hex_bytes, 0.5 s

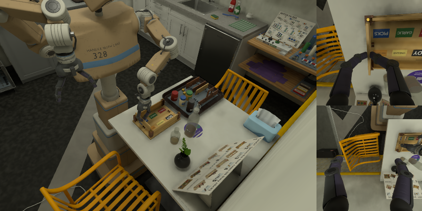R -287 542 582, 1 100 0, 78 0 62, 126, tips 0 -74 146, 0 74 147. L -31 896 750, -5 100 -5, 75 7 66, 0, tips 0 7 145, 0 -9 146. Base. Camera 1947, 5 72 69, 100 -6 0

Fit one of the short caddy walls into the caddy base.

800800800800800800000800800800800800800801823983800800800FFF800800800800800800800800800
